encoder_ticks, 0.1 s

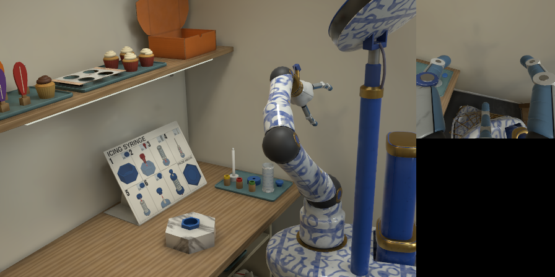R joints 109 -52 30 124 -5 51 132, 129 -279 427, -30 -79 -53, -90 41 -11, 136, tips 0 -76 147, 66 38 147, -66 38 147. Torso joints 526. Camera -40 1457 940, 29 -89 -35, -96 -29 -4
3286,1459,2387,3463,1986,2630,3547,136,0,-76,147,66,38,147,-66,38,147,526

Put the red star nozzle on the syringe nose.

3248,1525,2415,3454,1981,2632,3489,119,0,-67,146,57,33,146,-57,33,146,526
